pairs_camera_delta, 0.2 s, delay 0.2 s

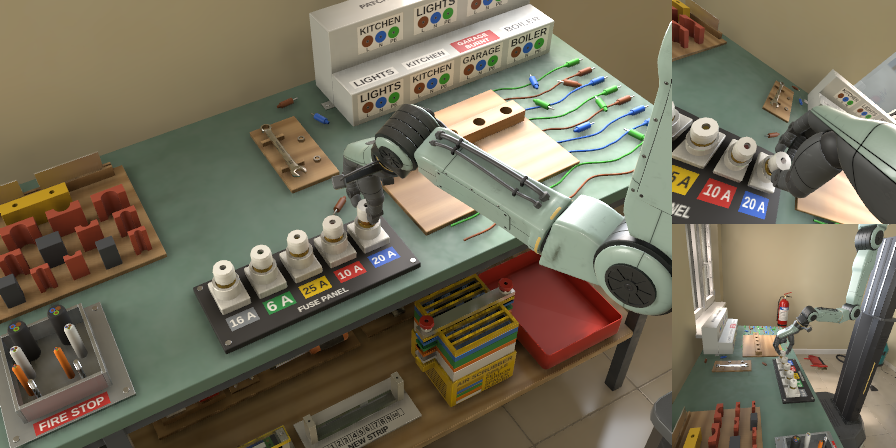R 52 -30 1267, 6 70 71, -31 -66 68, 25, tips 18 34 148, 31 78 150, 7 77 149, -13 52 68. Base. Camera 975, -6 -70 -71

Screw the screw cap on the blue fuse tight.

position x=-1 y=+0 z=+1 rotation rx=+1.7 ry=+20.4 rz=+20.1 grip=-15 thumb thumb_x=+4 thumb_y=+21 thumb_z=-6 index index_x=-1 index_y=-10 index_z=-3 middle middle_x=+0 middle_y=-8 middle_z=-3 ring ring_x=+0 ring_y=+0 ring_z=+0 | base forward=+0 left=+0 turn_left=+0.0
